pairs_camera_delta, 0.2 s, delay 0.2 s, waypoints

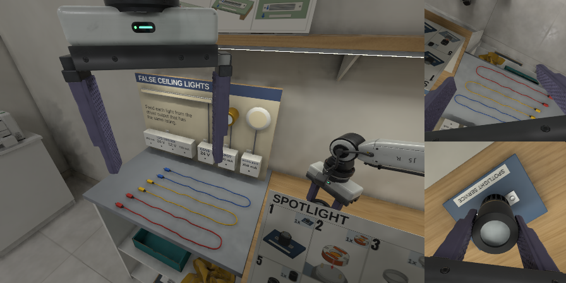R 340 234 595, 0 85 52, -42 -47 77, 58. L -62 21 254, 0 85 52, -99 8 -14, 128. Base. Camera 595, 0 -85 -52

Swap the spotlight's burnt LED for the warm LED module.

R: position x=+0 y=+1 z=+1 rotation rx=+0.0 ry=-21.5 rz=-12.7 grip=-10 | L: position x=+0 y=+0 z=+0 | base forward=+0 left=+0 turn_left=+0.0
